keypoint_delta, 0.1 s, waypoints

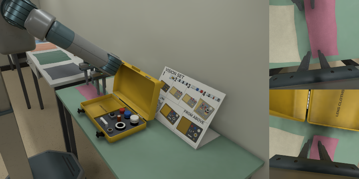R -230 720 1311, 0 100 -1, -82 0 -57, 34. L -338 720 1464, 0 100 0, -82 0 -57, 34. Base. Camera 743, 0 47 88, 100 -1 0

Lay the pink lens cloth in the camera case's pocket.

R504487503504500503496500498 L504488503498500496505500502 B500500500
